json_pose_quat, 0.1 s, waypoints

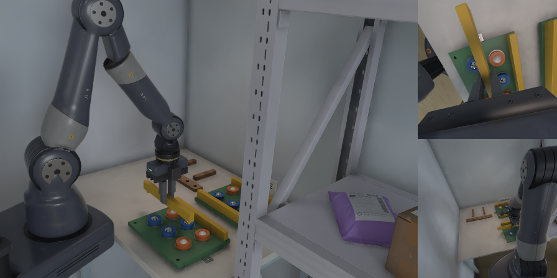R 323 -144 900, 1 0 -100, 95 -32 1, 15. Base. Camera -501 -753 1481, 81 47 -36, 52 -85 5
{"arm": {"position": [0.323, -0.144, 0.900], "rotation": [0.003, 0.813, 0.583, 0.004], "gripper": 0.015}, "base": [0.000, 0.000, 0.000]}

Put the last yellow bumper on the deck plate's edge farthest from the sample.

{"arm": {"position": [0.270, -0.161, 0.896], "rotation": [0.002, 0.815, 0.579, 0.002], "gripper": 0.000}}
